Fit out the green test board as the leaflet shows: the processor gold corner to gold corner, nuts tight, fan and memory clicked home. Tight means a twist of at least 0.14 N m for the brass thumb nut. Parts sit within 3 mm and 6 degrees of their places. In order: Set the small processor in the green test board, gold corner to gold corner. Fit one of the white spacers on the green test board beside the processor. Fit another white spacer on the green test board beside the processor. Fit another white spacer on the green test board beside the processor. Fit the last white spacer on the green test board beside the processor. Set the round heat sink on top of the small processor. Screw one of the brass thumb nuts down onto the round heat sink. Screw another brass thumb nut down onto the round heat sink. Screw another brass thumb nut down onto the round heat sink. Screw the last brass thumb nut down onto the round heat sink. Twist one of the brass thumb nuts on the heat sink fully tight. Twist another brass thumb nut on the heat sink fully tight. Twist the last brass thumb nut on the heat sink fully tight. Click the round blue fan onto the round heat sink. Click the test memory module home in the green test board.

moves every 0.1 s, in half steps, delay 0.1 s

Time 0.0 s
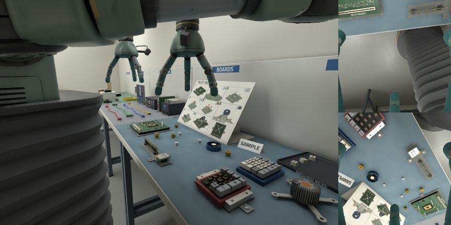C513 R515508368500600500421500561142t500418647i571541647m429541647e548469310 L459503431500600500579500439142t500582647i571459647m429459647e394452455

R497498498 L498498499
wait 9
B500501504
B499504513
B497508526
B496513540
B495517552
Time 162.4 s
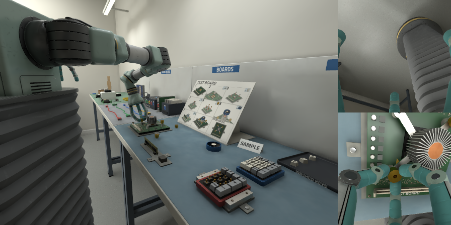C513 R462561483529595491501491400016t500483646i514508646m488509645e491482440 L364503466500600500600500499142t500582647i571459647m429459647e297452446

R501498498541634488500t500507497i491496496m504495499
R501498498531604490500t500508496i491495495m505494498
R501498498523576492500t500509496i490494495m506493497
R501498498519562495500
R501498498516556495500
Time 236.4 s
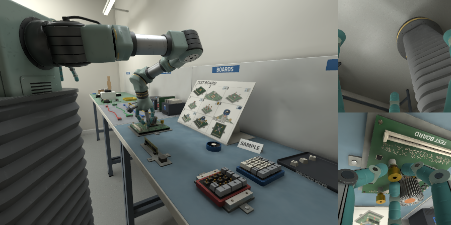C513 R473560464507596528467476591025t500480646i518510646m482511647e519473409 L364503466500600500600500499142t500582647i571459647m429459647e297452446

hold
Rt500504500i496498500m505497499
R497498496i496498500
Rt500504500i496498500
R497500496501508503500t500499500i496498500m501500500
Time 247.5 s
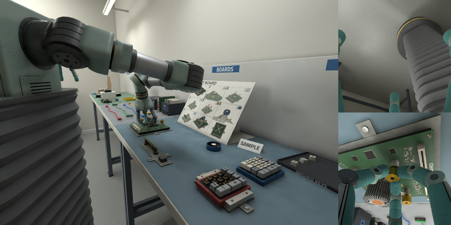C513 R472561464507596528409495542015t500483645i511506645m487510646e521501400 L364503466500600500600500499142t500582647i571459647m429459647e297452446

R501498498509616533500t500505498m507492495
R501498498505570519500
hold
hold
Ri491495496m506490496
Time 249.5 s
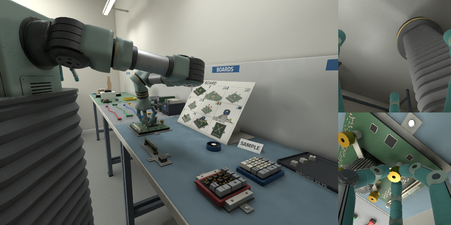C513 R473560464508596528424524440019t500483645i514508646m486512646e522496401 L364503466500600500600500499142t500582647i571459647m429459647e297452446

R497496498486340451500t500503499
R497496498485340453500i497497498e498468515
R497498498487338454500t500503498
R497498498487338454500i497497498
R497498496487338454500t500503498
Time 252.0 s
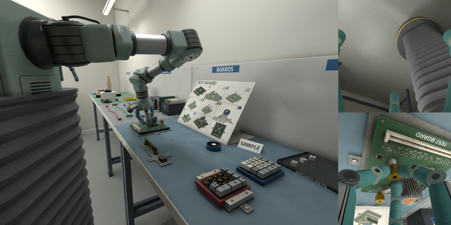C513 R473560464508596528465476591017t500484645i513507645m486512646e519473409 L364503466500600500600500499142t500582647i571459647m429459647e297452446

R500502500t500506497i490495495m511491494
R501504498t500510495i487493493m513491492
R501506498501504503500
R501506498503538511500t500509496
R501504498507584524500
R500504500509626537500
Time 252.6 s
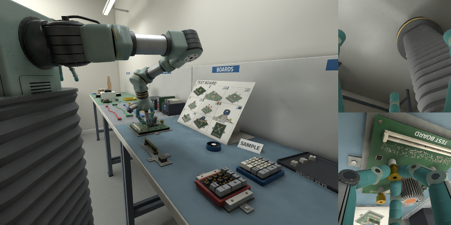C513 R473560464508596528473475593015t500484645i513506645m487510646e519473409 L364503466500600500600500499142t500582647i571459647m429459647e297452446

R501504498512648544500
R501504498513658546500
R501502498515662547500
R499502497514664549500i486496494m509490495
R499502497514664549500i485497493e501532494
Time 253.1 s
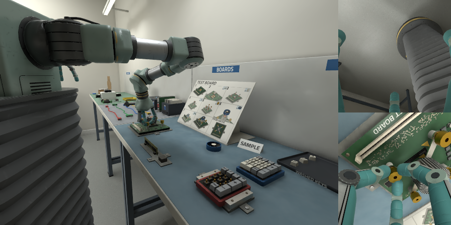C513 R473560464508596528565474572015t500484644i515504645m489511645e521479407 L364503466500600500600500499142t500582647i571459647m429459647e297452446

R499502497514664549500
R499502497514664549500i484497492m507489495
R499500497514664549500
R499502497512664548500i483500493m506489496
R499500497512664548500
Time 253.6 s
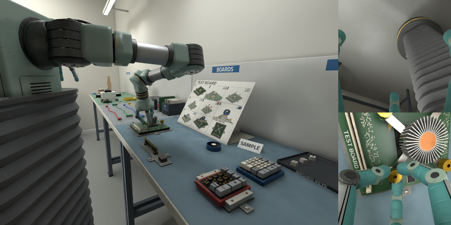C513 R473561464508596528597499476015t500484645i515503645m490511644e522485405 L364503466500600500600500499142t500582647i571459647m429459647e297452446

R499500497512664548500i482500492m505489497
R498500499515664547500e497528498
R498500499515664547500
R497500498515664547500
R497500498515664547500t501510495i485500494m509491496
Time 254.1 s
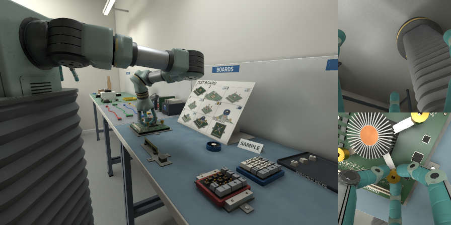C513 R473561464508596528524525406015t500483646i513504644m487509645e522490404 L364503466500600500600500499142t500582647i571459647m429459647e297452446

R497500498515664547500
R496500500515664547500
R496500500515664547500e495530497
R496500500515664547500t501510494i488499495m512492493
R496498503515664547500
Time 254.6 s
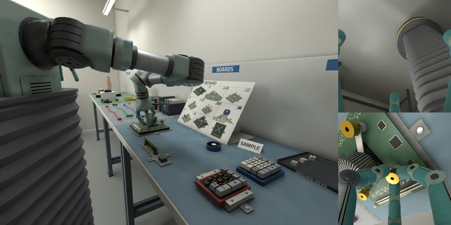C513 R473561463508596527425524439014t500484645i511505643m485509647e521496402 L364503466500600500600500499142t500582647i571459647m429459647e297452446

R496498503515664547500t501510495i490499496m513492493
R498498503517664548500
R498498503517664548500
R498498503517664548500t501508496m513490492e492534493
R498498503515660547500
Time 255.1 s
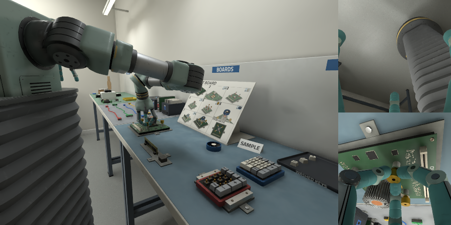C513 R473561463507596527408496538014t500486644i511506643m485510647e521502400 L364503466500600500600500499142t500582647i571459647m429459647e297452446

R501498503512626536500
R501498503508580523500
hold
Ri488498495m514489491
hold
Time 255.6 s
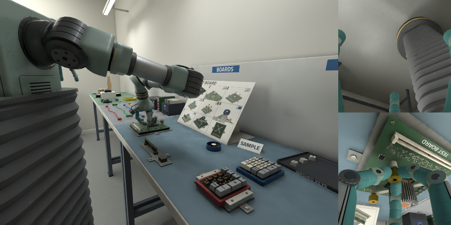C513 R473561463507596527451480585014t500487643i512506644m485511647e520506399 L364503466500600500600500499142t500582647i571459647m429459647e297452446

hold
R501494503t500505498i490498496m512491493
R501492503501496498500t500502499i495499498m505496497
R501490503498456487500t500499500i501500500m499500500
R501492503494412474500t500499500i501501500m499501500
R502492501494372462500m499501500
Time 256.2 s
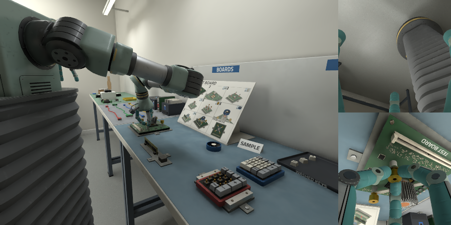C513 R473561463507596527448480583016t500485644i513507644m485510647e520506399 L364503466500600500600500499142t500582647i571459647m429459647e297452446

R499494502490352456500
R497496501489344455500m500504500
R497496501487342454500m500504500
R498496499487342454500i499497499m500501500
R498496499487342454500i499497499
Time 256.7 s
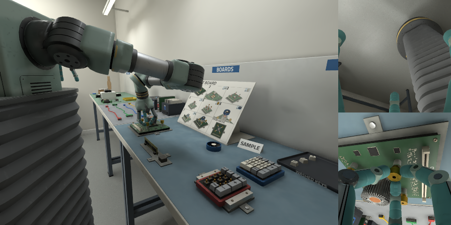C513 R473560464508596528401505511019t500484644i514509645m484512647e521500401 L364503466500600500600500499142t500582647i571459647m429459647e297452446

R498496499487342454500t500502499e501468514
R498496499487342454500i498496498
R498496499487342454500t500503498
R497498498489350455500i497497498
R498496499492388468500
